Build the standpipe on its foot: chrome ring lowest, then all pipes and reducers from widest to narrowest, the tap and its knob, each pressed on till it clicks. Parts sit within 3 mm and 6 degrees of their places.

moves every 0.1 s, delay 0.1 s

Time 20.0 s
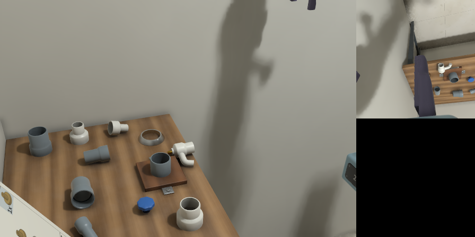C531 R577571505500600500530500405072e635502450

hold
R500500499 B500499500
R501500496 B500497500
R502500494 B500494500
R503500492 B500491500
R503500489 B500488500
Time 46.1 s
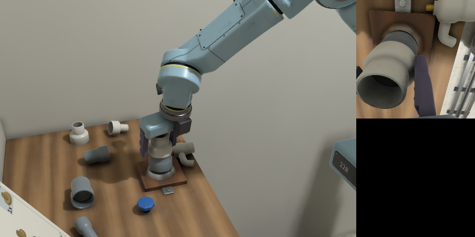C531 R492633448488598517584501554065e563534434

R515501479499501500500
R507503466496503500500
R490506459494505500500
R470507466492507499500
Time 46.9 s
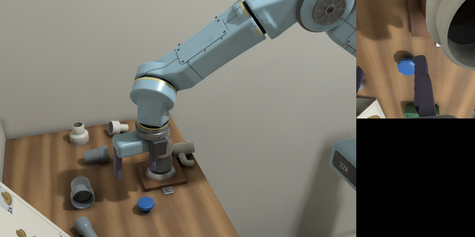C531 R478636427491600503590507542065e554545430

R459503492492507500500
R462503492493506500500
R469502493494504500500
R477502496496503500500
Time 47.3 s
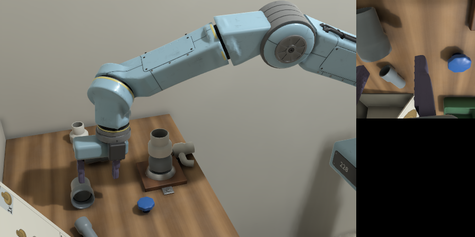C531 R460637422491599492594511532059e543564434

R487501498
R495501499499501500500
hold
hold
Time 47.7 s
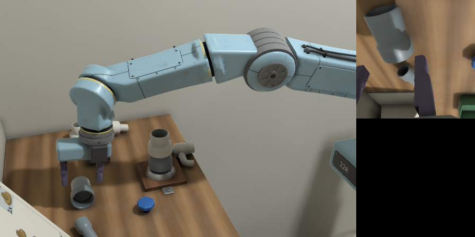C531 R454638421491599489595512529059e538575436

R499509499
R498517498
R497523497500501500500
R497523496
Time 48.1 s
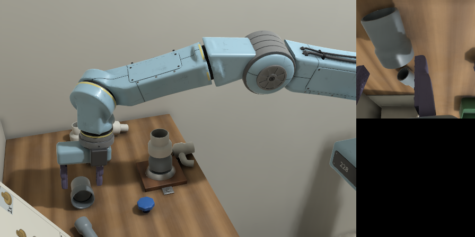C531 R453641421491599488595512529059e538577436

R497517497
R497510498500500501479
hold
R499501500
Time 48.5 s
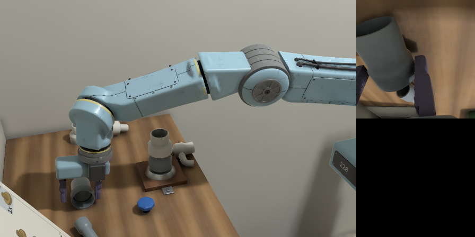C531 R452649419491599488595512528058e536583436

R499500500
hold
hold
hold
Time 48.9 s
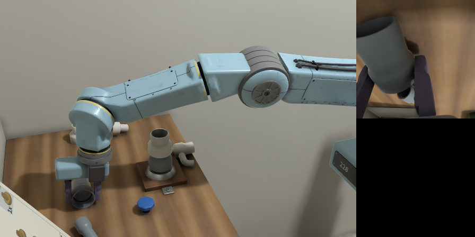C531 R451649419490599488595513527047e536584436

hold
R501491501504501500500
R502481503509502501500
R506476505513502502500
R510479507517502501500
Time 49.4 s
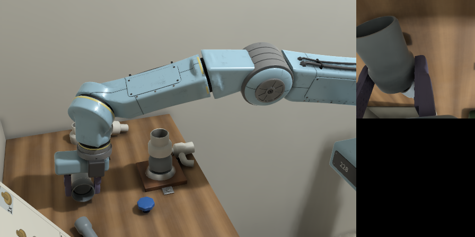C531 R452644420489599497596511527047e537581434

R512480508519503502500
R513482508519503502500
R514482509518503502500
R514484509519503502500
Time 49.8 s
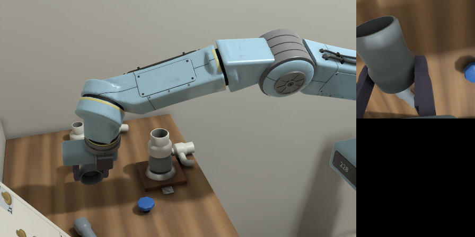C531 R457636424487596524597507525047e543572424

R514484509519503502500
R514485509519503502500e514496473
R515485509519504502500e514499473
R515485508519504501500e514502475
